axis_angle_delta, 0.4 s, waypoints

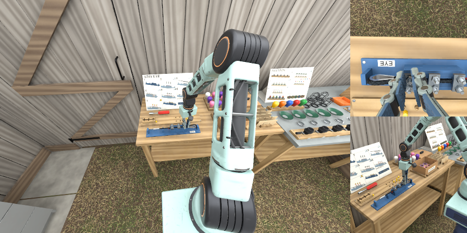R 508 -11 81, 1 0 -100, -26 96 0, 13. Base. Camera -1 126 725, 68 -8 -73, -12 -99 0

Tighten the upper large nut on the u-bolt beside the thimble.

position: 0.1 0.7 0.0; rotation: 0.01 0.00 -1.00 50.1; gripper: 0.9
base: 0.0 0.0 0.0
